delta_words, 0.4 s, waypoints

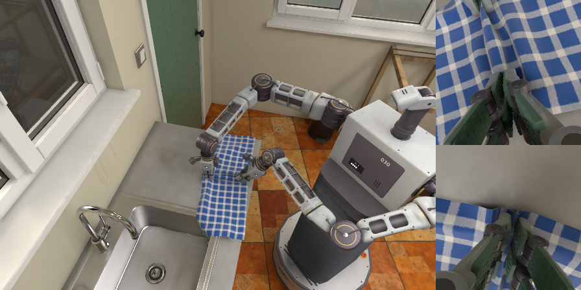R -36 1159 829, 1 100 0, 16 0 99, 7. L 123 1150 808, -52 85 11, 19 -1 98, 3. Camera 2090, 1 75 66, 100 -1 0

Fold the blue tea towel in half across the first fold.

R right 1 up 11 away 5 cw 1 close 2 L right 1 up 11 away 2 tipaway 1 tipright 1 close 1
